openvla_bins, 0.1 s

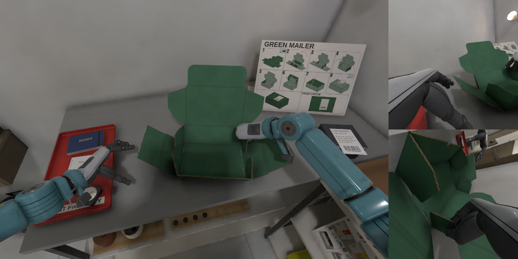R 185 23 684, 13 13 98, -99 -8 14, 0, tips 15 38 123, 21 50 125, 4 51 124. L -205 106 575, 61 26 74, 4 93 -37, 96, tips 15 9 124, 21 -101 126, 4 -103 126. Base. Head 0 48. Camera 1411, 0 -67 -74

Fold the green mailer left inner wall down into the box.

128 128 128 128 128 128 0 128 128 128 128 128 128 128 128 128 132 130 131 114 128 130 254 128 128 128 128 128 128 128 128 128 128 128 128 128 128
